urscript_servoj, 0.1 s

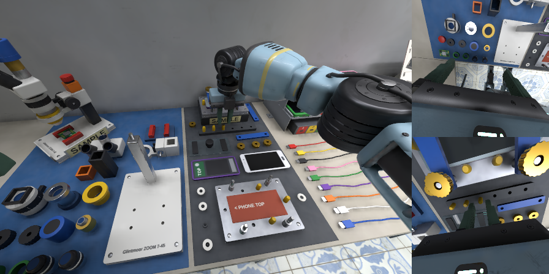R joints 127 5 -98 45 -81 88 -148, 670 -83 53, 0 1 -100, 11 -99 -1, 24. L joints 159 67 -83 126 126 -112 67, 335 300 264, 1 1 -100, 0 -100 -1, 110. Torso joints 320. Base. Camera 222 -2 415, 71 -2 -71, -3 -100 0
servoj([2.2238, 0.0946, -1.7107, 0.7797, -1.4147, 1.5311, -2.5771]) # right
rq_move(199) # right
servoj([2.7725, 1.1656, -1.4538, 2.2002, 2.2053, -1.9577, 1.1770]) # left
rq_move(0) # left
set_torso([0.320])
set_base([0.000, 0.000, 0.0000])

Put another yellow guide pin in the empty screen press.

servoj([2.2027, 0.0950, -1.7165, 0.7814, -1.4235, 1.5107, -2.5735]) # right
set_base([0.000, 0.000, 0.0001])
